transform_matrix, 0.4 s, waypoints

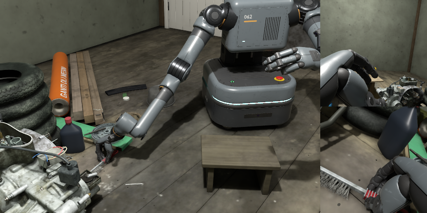R 391 -752 20, 22 -11 -97, -58 -81 -4, 11, tips 17 32 123, 25 60 124, 6 60 124, -13 40 61. L 637 -158 524, -31 -81 -50, -68 56 -48, 44, tips 16 -16 124, 26 -77 124, 6 -77 125, -13 -40 67. Camera 1438 -526 859, -87 3 -49, 6 100 -4
right matrix: 0.784 -0.580 0.220 0.391 -0.572 -0.813 -0.106 -0.752 0.240 -0.043 -0.970 0.020; gripper: 0.011; thumb: 0.017 0.032 0.123; index: 0.025 0.060 0.124; middle: 0.006 0.060 0.124; ring: -0.013 0.040 0.061
left matrix: -0.668 -0.677 -0.307 0.637 -0.192 0.556 -0.809 -0.158 0.719 -0.482 -0.502 0.524; gripper: 0.044; thumb: 0.016 -0.016 0.124; index: 0.026 -0.077 0.124; middle: 0.006 -0.077 0.125; ring: -0.013 -0.040 0.067

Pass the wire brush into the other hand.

right matrix: 0.783 -0.581 0.223 0.389 -0.574 -0.813 -0.103 -0.744 0.241 -0.048 -0.969 0.030; gripper: 0.000; thumb: 0.023 0.070 0.104; index: 0.023 0.040 0.115; middle: 0.006 0.040 0.114; ring: -0.013 0.041 0.058
left thumb: 0.017 -0.016 0.124; index: 0.026 -0.076 0.124
